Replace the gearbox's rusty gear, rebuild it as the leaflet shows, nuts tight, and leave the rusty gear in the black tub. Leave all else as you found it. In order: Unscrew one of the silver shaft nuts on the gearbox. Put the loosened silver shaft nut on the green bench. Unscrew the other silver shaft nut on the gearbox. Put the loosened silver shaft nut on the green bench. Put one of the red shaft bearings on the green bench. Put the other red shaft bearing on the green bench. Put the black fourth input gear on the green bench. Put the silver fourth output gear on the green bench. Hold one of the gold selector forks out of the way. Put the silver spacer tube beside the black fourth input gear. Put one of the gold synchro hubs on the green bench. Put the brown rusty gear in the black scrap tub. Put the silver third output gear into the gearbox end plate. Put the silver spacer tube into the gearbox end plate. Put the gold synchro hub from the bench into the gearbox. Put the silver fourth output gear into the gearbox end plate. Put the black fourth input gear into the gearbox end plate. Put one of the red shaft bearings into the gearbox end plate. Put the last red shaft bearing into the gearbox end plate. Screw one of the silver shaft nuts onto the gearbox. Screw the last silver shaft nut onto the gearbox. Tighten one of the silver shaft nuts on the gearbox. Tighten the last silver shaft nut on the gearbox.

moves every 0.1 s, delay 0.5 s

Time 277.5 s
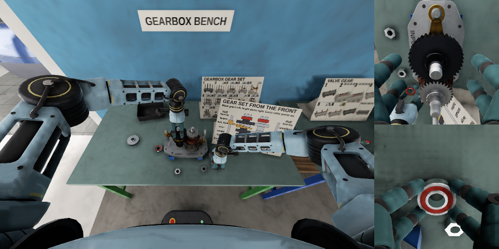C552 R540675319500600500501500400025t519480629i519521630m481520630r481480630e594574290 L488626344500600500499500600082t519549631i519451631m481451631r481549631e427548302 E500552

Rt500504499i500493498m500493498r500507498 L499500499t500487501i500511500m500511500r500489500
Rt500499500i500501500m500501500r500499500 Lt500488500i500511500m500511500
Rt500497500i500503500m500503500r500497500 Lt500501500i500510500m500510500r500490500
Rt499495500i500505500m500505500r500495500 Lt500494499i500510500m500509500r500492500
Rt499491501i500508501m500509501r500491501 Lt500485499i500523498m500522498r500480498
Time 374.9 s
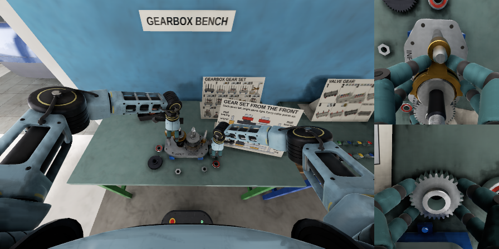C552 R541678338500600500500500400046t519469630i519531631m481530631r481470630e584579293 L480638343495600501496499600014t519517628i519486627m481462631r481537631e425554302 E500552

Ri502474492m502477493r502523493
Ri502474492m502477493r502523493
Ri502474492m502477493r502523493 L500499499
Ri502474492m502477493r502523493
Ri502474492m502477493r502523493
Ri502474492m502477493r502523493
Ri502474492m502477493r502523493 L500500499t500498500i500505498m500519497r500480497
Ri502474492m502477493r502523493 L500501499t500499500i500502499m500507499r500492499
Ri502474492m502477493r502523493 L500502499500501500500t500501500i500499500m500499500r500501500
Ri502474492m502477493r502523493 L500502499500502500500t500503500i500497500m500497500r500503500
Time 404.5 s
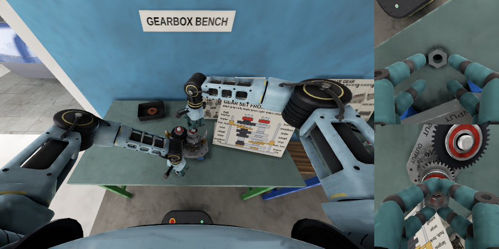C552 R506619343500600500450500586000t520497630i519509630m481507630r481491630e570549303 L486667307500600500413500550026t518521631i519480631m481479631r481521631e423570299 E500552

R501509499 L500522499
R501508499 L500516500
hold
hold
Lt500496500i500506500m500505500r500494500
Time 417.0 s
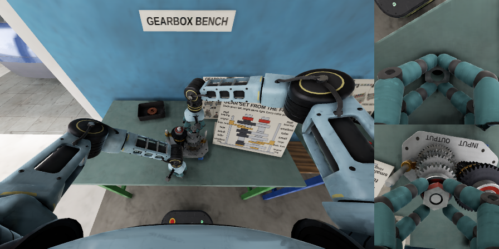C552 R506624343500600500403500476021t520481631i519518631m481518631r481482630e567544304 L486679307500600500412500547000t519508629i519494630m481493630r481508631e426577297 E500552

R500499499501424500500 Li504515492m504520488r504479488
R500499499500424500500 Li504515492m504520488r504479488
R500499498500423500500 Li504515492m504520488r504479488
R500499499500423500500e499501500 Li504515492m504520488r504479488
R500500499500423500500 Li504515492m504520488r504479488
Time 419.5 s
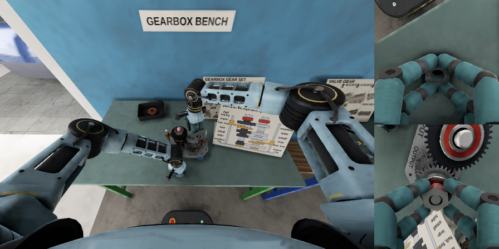C552 R506624343500600500456500590014t518486631i519515631m481515631r481485631e570552303 L486679307500600500412500547000t519508629i519494631m481493630r481508631e426577297 E500552

Ri500501500m500495500 Li505515493m505520488r505479488
Rt500503499i500495498m500496498r500506498 Li505515493m505520488r505479488
R501501498t500509497i500487495m500488494r500514495 Li505515493m505520488r505479488
Rt500512495i500482492m500484491r500518492 Li505515492m505520488r505479488
Li505515492m505520488r505479488
Li505515492m505520488r505479488
R500499498 Li505515493m505520488r505479488
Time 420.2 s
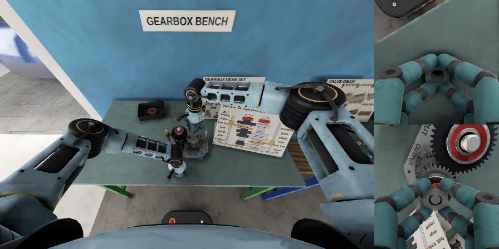C552 R506624343500600500450500586009t519486631i519511631m481509632r481487632e570551303 L486679307500600500412500547000t519508629i519494631m481493629r481508631e426577297 E500552

Ri500483492m500484492r500516492 Li505515493m505520488r505479488
Rt499510495i500481490m500482490r500518490 Li505515493m505520488r505479488
R500499498500512500500t499511495i500479489m500480489r500520489 Li505515492m505520488r505479488
R500499498500533500500 Li505515492m505520488r505479488
R500499498500554500500 Li506515492m505520488r505479488
R500499498500567500500 Li506515493m505520488r505479488
R500499498500573500500 Li506515493m505520488r505479488
R500499498500576500500 Li506515493m505520488r505479488
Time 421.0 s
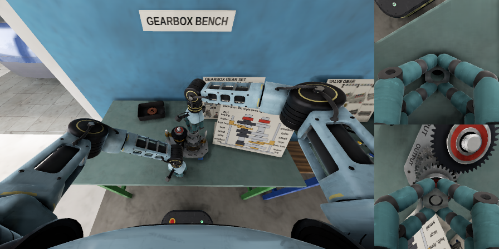C552 R506624343500600500450500587002t519491630i519508630m481506630r481491630e570551303 L486679307500600500412500547000t519508629i519494631m481493629r481508631e426577297 E500552

R500499498500577500500 Li506515492m505520488r505479488
R500499498500577500500e497496500 Li506515492m505520488r505479488
R499499498500577500500 Li506515492m505520488r505479488
R499499498500576500500 Li506515493m505520488r505479488
R499499498500576500500 Li506515493m505520488r505479488
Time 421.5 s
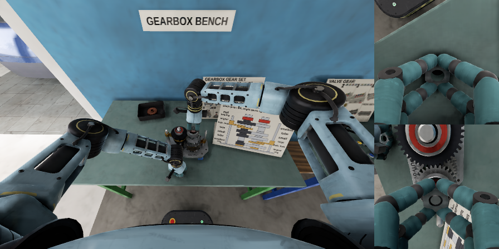C552 R506624343500600500520500598001t519491629i519508630m481506630r481492630e570551303 L486679307500600500412500547000t519508629i519494631m481493629r481508631e426577297 E500552

R499499499500576500500 Li506515493m505520488r505479488
R499499499500576500500 Li506515493m505520488r505479488
R499499499500576500500 Li506515492m505520488r505479488
R499499499500576499500 Li506515492m505520488r505479488
R499499500500576499500e496495500 Li506515492m505520488r505479488
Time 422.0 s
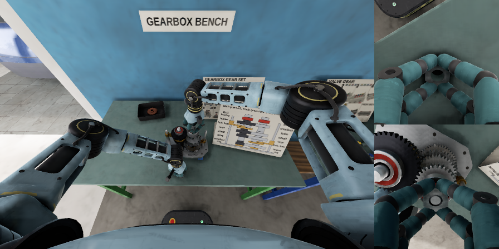C552 R507625343500600500594500535000t519491629i519508630m481506630r481492630e569551303 L486679307500600500412500547000t519508629i519494631m481493629r481508631e426577297 E500552

R500499500500577499500 Li506515493m505520488r505479488
R500499500501577500500 Li506515493m505520488r505479488
R500499500501576500500 Li506515493m505520488r505479488
R500499500500576500500 Li506515492m505520488r505479488
R501499500500576500500 Li506515492m505520488r505479488
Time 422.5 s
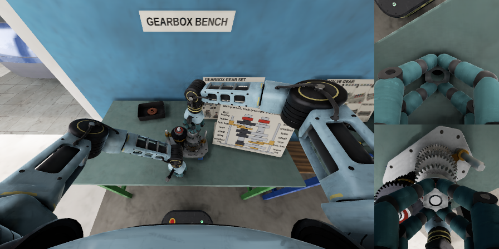C552 R506625343500600500586500448000t519491629i519507630m481506630r481492630e569550304 L486679307500600500412500547000t519508629i519494631m481493629r481508631e426577297 E500552

R501499500500576500500 Li506515492m505520488r505479488
R501499500500576500500e497495500 Li506515493m505520488r505479488
R501499500500576500500 Li506515493m505520488r505479488
R501499500500577500500 Li506515493m505520488r505479488
R501499499500577500500 Li506515492m505520488r505479488
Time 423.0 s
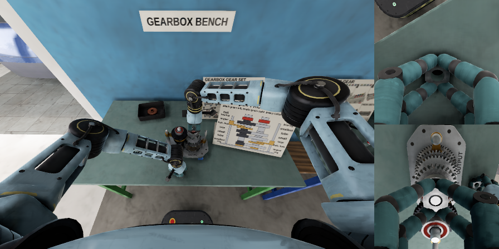C552 R506625343500600500492500400000t519491629i519507630m481506630r481492630e569548304 L486679307500600500412500547000t519508629i519494631m481493629r481508631e426577297 E500552

R502499499500565500500t500506497i500490495m500490495r500510495 Li506515492m505520488r505479488
R502499499500545500500t499500500i500499500m500501500r500499500 Li506515492m505520488r505479488
R502499499500513500500t500498500i500502500m500502500r500498500 Li506515493m505520488r505479488
R501499498500477500500t500496500i500504500m500504500r500496500 Li506515493m505520488r505479488
R501499499500449500500t500490500i500511500m500512500r500490500 Li506515493m505520488r505479488
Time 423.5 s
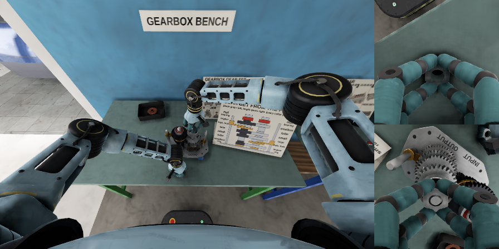C552 R506625343500600500411500454000t519491629i519507630m481506630r481492630e568546304 L486679307500600500412500547000t519508629i519494631m481493629r481508631e426577297 E500552

R501500498500433500500t499487501i500512500m500514500r500488500 Li506515492m505520488r506479488
R501500498500427500500t499487501i500512499m500515500r500489500 Li506515492m505520488r506479488
R500500498501425500500t499495501i500505500r500495501 Li506515492m505520488r506479488
R500499499501424500500t500501500i500501500m500502500e498503501 Li506515493m505520488r506479488
R500499499500423500500t500504500m500498500r500501500 Li506515493m505520488r506479488
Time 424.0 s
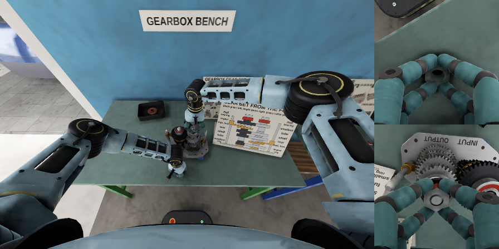C552 R507624343500600500401500485008t520488630i519512631m481510631r481488630e568545303 L486679307500600500412500547000t519508629i519494631m481493629r481508631e426577297 E500552

R500499499500423500500i500498500r500501500 Li506515493m505520488r506479488
R500499499500423500500 Li506515492m505520488r506479488
R500500499501424500500 Li506515492m505520488r506479488
R500500499501424500500 Li506515492m505520488r506479488
R500500499501424500500 Li506515493m505520488r506479488
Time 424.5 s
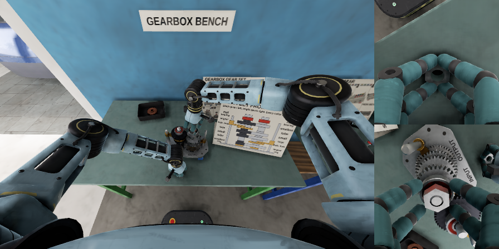C552 R506625343500600500447500415030t519476631i519523631m481525631r481478631e569547304 L486679307500600500412500547000t519508629i519494631m481493629r481508631e426577297 E500552

R500500498500424500500 Li506515493m505520488r506479488
R501499499500424500500 Li506515493m505520488r506479488
R501499499500424500500 Li506515492m505520488r506479488
R501499499500423500500e499500500 Li506515492m505520488r506479488
R500500499500423500500 Li506515492m505520488r506479488
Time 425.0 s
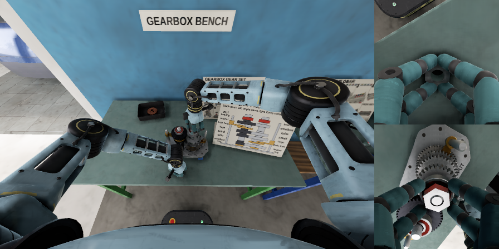C552 R506624343500600500553500415025t519479631i519521631m481522631r481479631e569549304 L486679307500600500412500547000t519508629i519494631m481493629r481508631e426577297 E500552

R500499499500423500500 Li506515493m505520488r506479488
R500499499500424500500 Li506515493m505520488r506479488
R500499499500424500500 Li506515493m505520488r506479488
R500500498500424500500 Li506515492m505520488r506479488
R500500498500424500500 Li506515492m505520488r506479488
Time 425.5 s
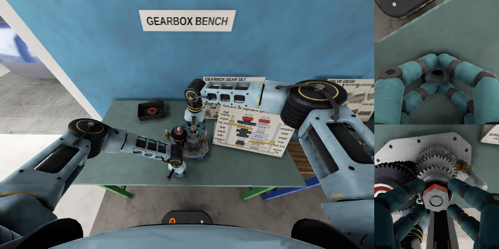C552 R507624343500600500600500500025t519479631i519521631m481522631r481479631e569550303 L486679307500600500412500547000t519508629i519494631m481493629r481508631e426577297 E500552

R500500499500423500500 Li506515492m505520488r506479488
R500499499500423500500t500504500i500496500m500496500r500505500 Li506515493m505520488r506479488
R501499499500423500500 Li506515493m505520488r506479488
R501499499500436500500i500496500r500505500 Li506515493m505520488r506479488
R500500499500457500500t500504500i500496500m500496500r500505500 Li506515492m505520488r506479488
